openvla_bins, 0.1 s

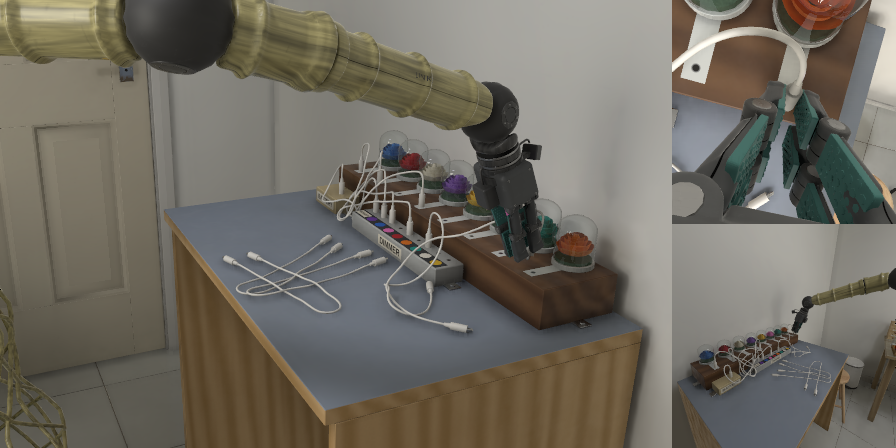R 291 30 1253, 32 82 48, 42 33 -84, 11. Base. Camera 591, 1 -94 -35

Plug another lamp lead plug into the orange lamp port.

129 131 130 128 128 128 12 128 128 128
